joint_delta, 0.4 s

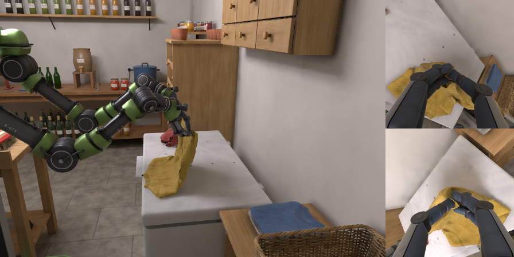R joints -5 42 87 33 -65 130, 815 -93 1110, 58 11 -81, -49 -75 -45, 0, tips 0 0 144, 12 11 148, -12 13 142. L joints -3 41 89 33 -66 130, 811 124 1112, 58 -9 -81, 51 -73 45, 0, tips 0 6 146, 12 -4 147, -12 -5 147. Torso joints 587. Base. Camera 683 -1145 1484, 13 94 -32, 99 -14 1

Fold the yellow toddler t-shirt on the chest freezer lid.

R501487526498489507500t500526482i500470485m500496498 L498489522495492508500t500472482i500524487m500522488 B508501500
